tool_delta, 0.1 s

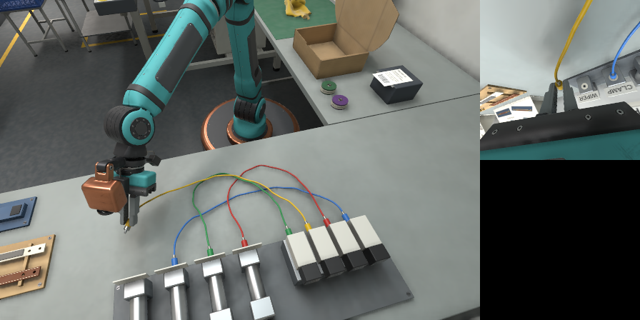R -280 553 243, -12 74 -66, 98 0 -17, 13. Camera 625, -2 80 60, 100 3 0

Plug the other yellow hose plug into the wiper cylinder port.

R479519524483500482487
